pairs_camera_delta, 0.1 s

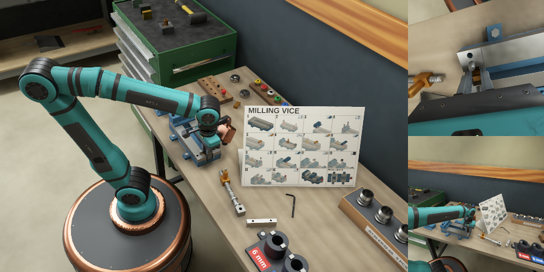R 12 71 1345, -1 72 70, -50 -61 62, 19. Camera 1842, 1 -72 -70

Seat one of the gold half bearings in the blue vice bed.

position x=+1 y=+1 z=+0 grip=+10
